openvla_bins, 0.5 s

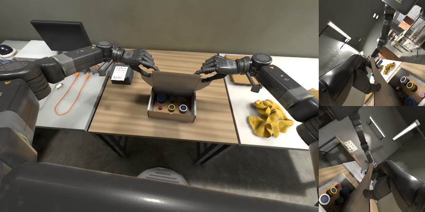R 176 -124 580, -74 23 63, -67 -22 -71, 36, tips 18 11 124, 14 81 125, 6 44 75, -10 40 66, -22 39 60. L -31 -148 595, 75 42 51, -59 7 81, 36, tips 19 -11 125, 14 -81 126, 6 -43 74, -10 -40 66, -22 -40 60. Base. Head 8 57. Camera 1448, 0 -54 -84

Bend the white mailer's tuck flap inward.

123 134 132 151 180 83 57 131 136 128 129 119 127 128 128 125 128 128 125 129 128 126 133 135 131 170 86 169 30 129 121 127 128 136 126 128 128 124 128 128 124 128 128 125 128 128 128 128 128
